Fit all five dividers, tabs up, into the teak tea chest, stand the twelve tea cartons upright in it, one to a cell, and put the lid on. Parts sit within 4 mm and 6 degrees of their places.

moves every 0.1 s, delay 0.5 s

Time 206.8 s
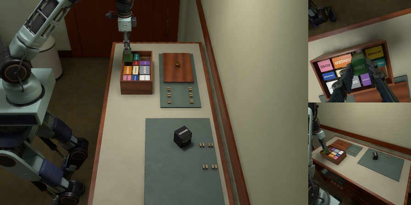C545 R466726574501600500500500600031e429615505

R500511499
R500505500
R500505500
R500509500
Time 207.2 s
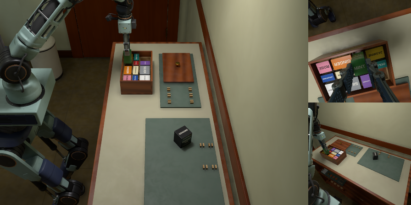C545 R466730574500600500500500600031e430617506

R500507500
hold
hold
hold
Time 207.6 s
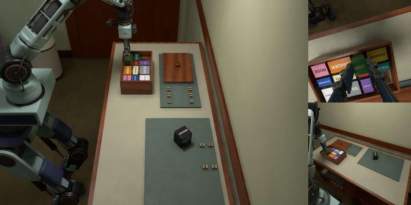C545 R466736574501600500500500600031e431618507

R500505500
R500510500
R500513500
R500512500
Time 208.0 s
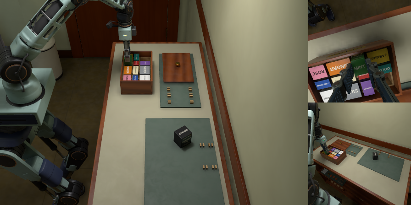C545 R466738574501600500500500600031e432619508

R500508500
R500505500
R500503500
R500501500500500500510
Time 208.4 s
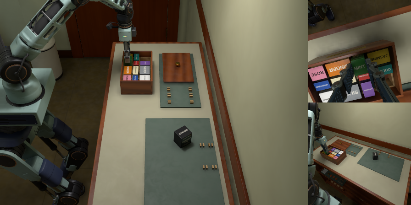C545 R466740574501600500500500600031e432620509

R500500500500500500508
hold
hold
hold
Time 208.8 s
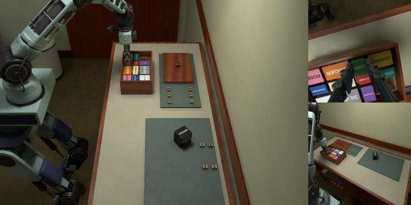C545 R466744574502600500500500600031e433622510

hold
R500491499
R501482498
R506476490500499500500
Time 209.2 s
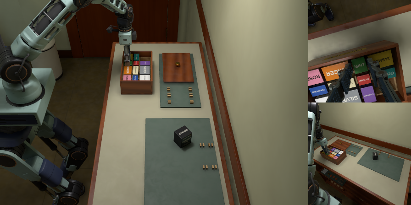C545 R466745574502600500500500600039e433622510

R512475479500498500524
R518481467500497500500e501488472
R522489458500495500500
R525495454500494501500
R525498454499493501500
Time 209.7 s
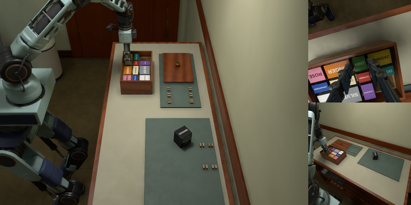C545 R466741573502600500500500600039e432620509

R525500455499492500500
R525502454500492500500
R525502454500492500500
R525502455499492500500
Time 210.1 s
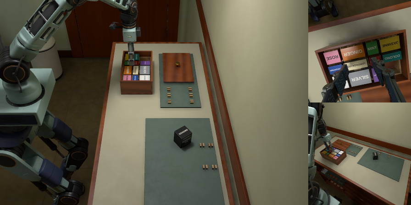C545 R473733560502600500495500600063e432615498

R525502454499492500500e508505472
R525502454499492500500
R525503454500492500500
R525503454500492500500
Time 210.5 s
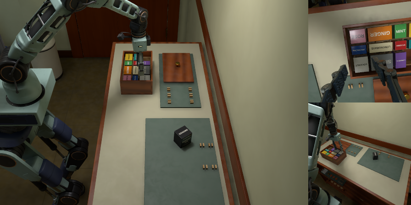C545 R485732540501600501483500599063e434614485

R524502455499492500500
R525502454499492500500
R526502454500492500500
R525502455500493499500
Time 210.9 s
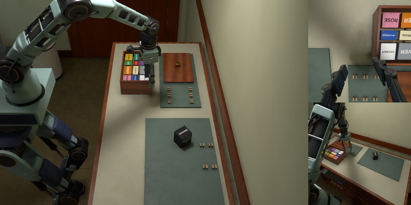C545 R496733520501600500471500596063e438616473

R525503454499492499500e506517477
R525503454499492500500
R525505455500493500500
R525506456500494499500
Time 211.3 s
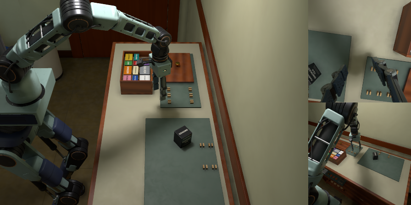C545 R507734499500600500459500591063e440620463

R523508459499495499500
R521511463
R514513475
R508512485500500500500
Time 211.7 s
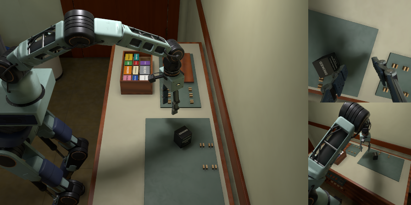C545 R519735479500600500448500585063e443628452

R503507494
hold
hold
hold
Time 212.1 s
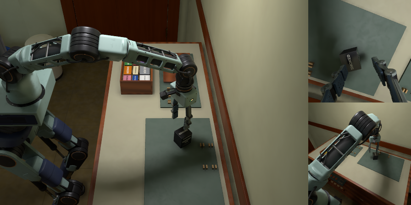C545 R529739461500600500442500581063e448638447

hold
R500508500
R500516499499501500500
R500516500
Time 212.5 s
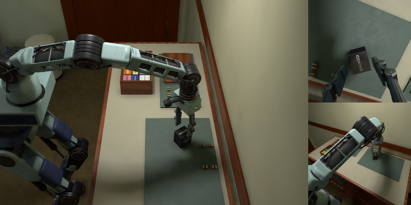C545 R531742457500600500442500581063e449642445

R501511501
R500506500
hold
hold
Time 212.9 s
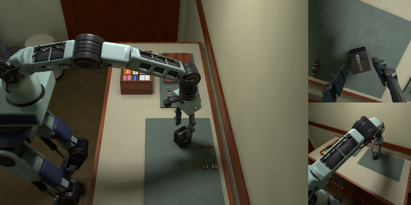C545 R531743457500600500442500581063e449642445

R500499500500500500474
R500500500
hold
hold
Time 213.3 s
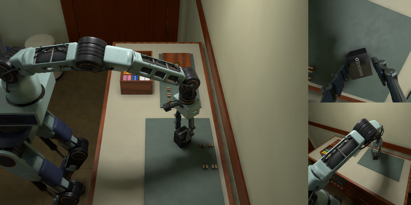C545 R531749457500600499443501582063e451645446

hold
hold
hold
hold
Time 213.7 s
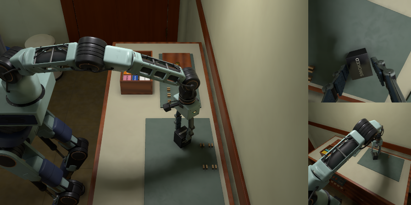C545 R531749457500600499443501582054e451645446

R500491500
R500480501
R499467504
R497460509500498501500e492481502
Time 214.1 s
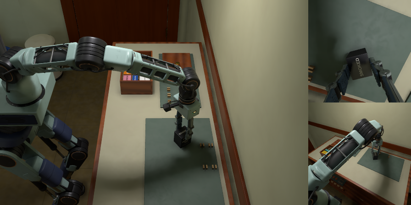C545 R531749457500600499443501582048e451645446

R494458519500495501500e490478505
R491462528500493500500e490476509
R487469539500491500500
R485478545500489501500
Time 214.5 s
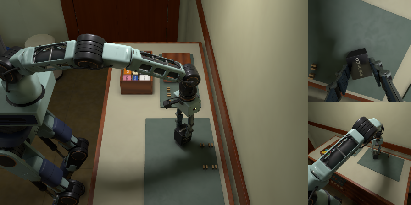C545 R531743457500600499442501582048e450643446

R485487548500488501500
R485492550501488501500
R484496550501488500500
R484499550500489500500
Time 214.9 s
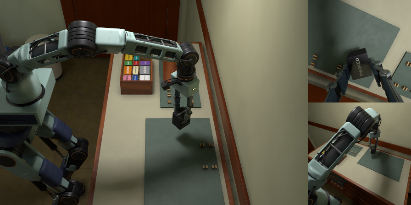C545 R528726467501600499436501577048e445632448

R484499550500489500500e501497516
R484500550501488500500
R484500550501488500500
R484499550501489500500
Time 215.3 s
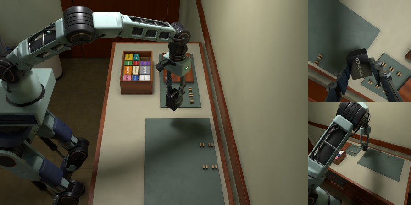C545 R521720488500600499423501564048e443625456

R484500550501489500500
R484500551501488500500
R484500551500488500500
R484500549500489500500
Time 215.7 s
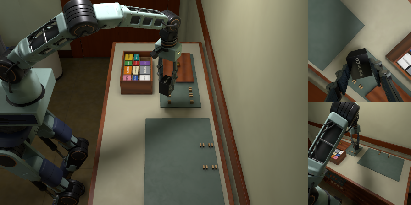C545 R513720511501600499413501549048e443623464

R484500549501489500500e504508525
R485499549501489500500e504510526
R484500550501488500500e503511529
R484501550500488499500e502513531
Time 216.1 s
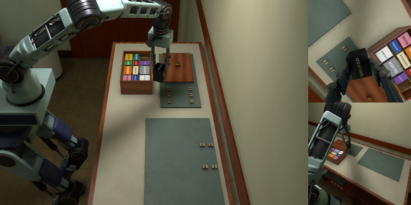C545 R506720533501600500406501533048e444623474

R484502550500490499500
R484503550501491500500
R485506546501494500500
R488510539500497499500
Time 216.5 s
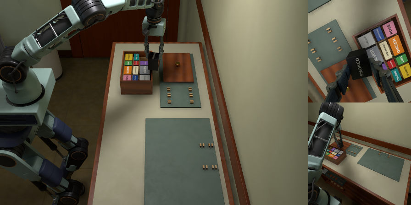C545 R499720555500600500401500516048e445627486

R491511528
R495511516501499500500
R498507506
R500502502
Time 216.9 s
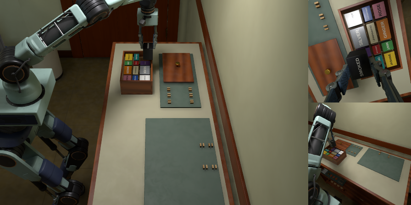C545 R491721577500600500400500501048e445633501

hold
hold
R500509499
R500518499
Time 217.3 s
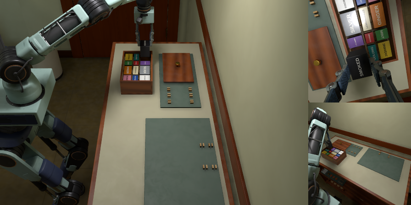C545 R488726587501600500400501499048e444639512

R500522499
R500520500
R500512500
R500505500
R500505500
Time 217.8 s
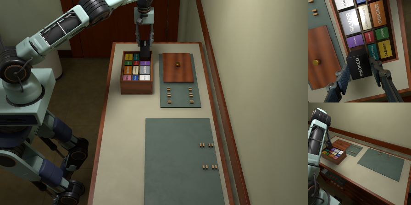C545 R488727587501600501400501499048e444640512

R500509500
R500507500
hold
hold
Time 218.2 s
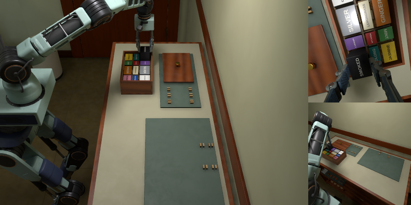C545 R488736587501600501400501499048e445643512

hold
R500504500
R500508500
R500508500
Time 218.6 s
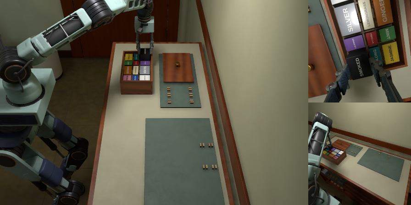C545 R488739587501600501400501499048e446644513

R500505500
hold
R500501500500500500510
R500500500500500500509
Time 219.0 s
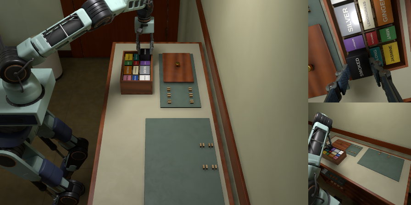C545 R488740587501600501400501499048e446645512

hold
hold
hold
hold
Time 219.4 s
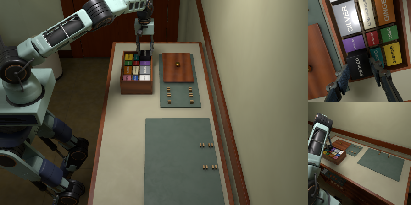C545 R488741587501600501400501499048e446646513

R504493499500501500500
R511487499501503500487
R521489499504512499500e505503494
R530495498507521499500
R533499498509526499500
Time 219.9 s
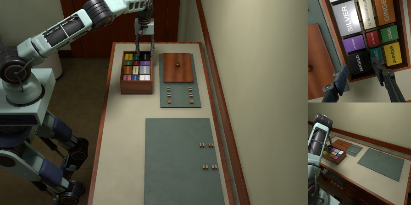C545 R488741587501600501400501499057e446646513

R533500499509527497500
R533501499509528496500
R532502499509528495500
R533502498508527494500
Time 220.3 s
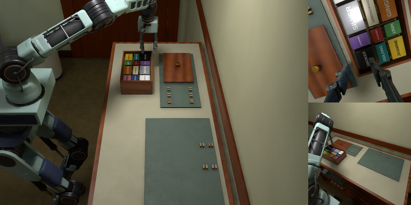C545 R494737587502600505401501512044e447646512

R533503498507527493500
R534504498507527492500
R532505498505523493500
R527506498503514496500
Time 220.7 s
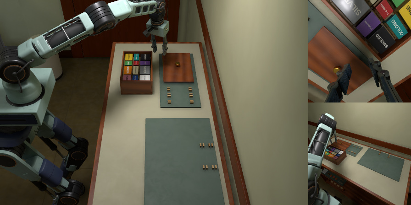C545 R509738586510598516414500552044e449647508

R520508499501506498500
R511506499
R503502500500500499500
hold
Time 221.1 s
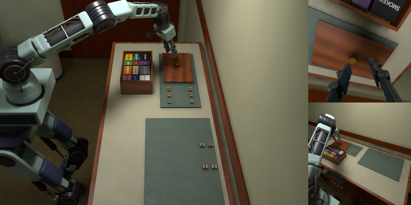C545 R524739585527594519442500581044e449647509

hold
R500508499
R500516499
R500521499
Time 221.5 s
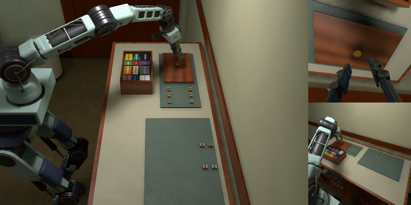C545 R531742585531594518449500586044e449653512

R500521499
R500521500
R500519500
R500516500
